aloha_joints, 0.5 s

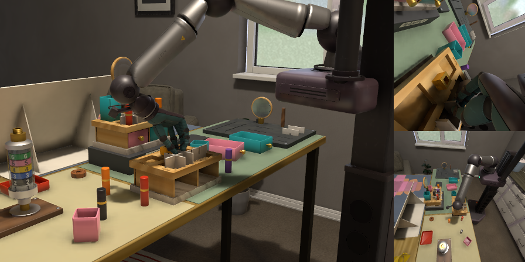R joints -48 76 21 61 148 -95 -40, 329 361 102, -39 -19 -90, 29 -96 7, 0, tips 16 39 124, 22 53 126, 4 53 125, -12 47 121, -28 49 110. Torso joints 841. Base. Camera -599 1088 452, 73 -64 -24, -65 -76 1
[-0.841, 1.323, 0.366, 1.061, 2.575, -1.657, -0.693, 0.00, 0.016, 0.039, 0.124, 0.022, 0.053, 0.126, 0.004, 0.053, 0.125, -0.012, 0.047, 0.121, -0.028, 0.049, 0.110, 0.841, 0.000, 0.000, 0.000]

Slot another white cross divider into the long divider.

[-0.844, 1.341, 0.365, 1.049, 2.572, -1.651, -0.691, 0.00, 0.017, 0.056, 0.117, 0.020, 0.040, 0.121, 0.004, 0.048, 0.123, -0.012, 0.046, 0.121, -0.028, 0.049, 0.110, 0.841, 0.000, 0.000, 0.000]
